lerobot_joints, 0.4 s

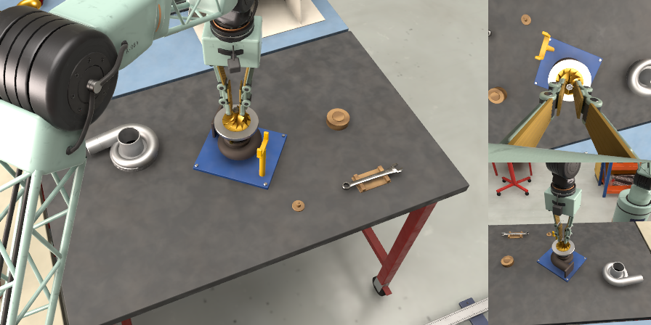R joints 48 35 82 0 63 -21, 602 -630 194, 0 0 -100, 45 89 0, 20. Torso joints 24. Base. Camera -173 -367 1123, 54 -19 -82, -36 -93 -2
{"j1.pos": 47.8, "j2.pos": 35.2, "j3.pos": 82.0, "j4.pos": 0.2, "j5.pos": 62.8, "j6.pos": -21.2, "grip.pos": 11, "t1.pos": 24.3, "forward.pos": 0.0, "left.pos": 0.0, "turn_left.pos": 0.0}

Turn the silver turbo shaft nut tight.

{"j1.pos": 47.8, "j2.pos": 35.2, "j3.pos": 82.0, "j4.pos": -0.1, "j5.pos": 62.8, "j6.pos": -59.3, "grip.pos": 11, "t1.pos": 24.3, "forward.pos": 0.0, "left.pos": 0.1, "turn_left.pos": 0.0}
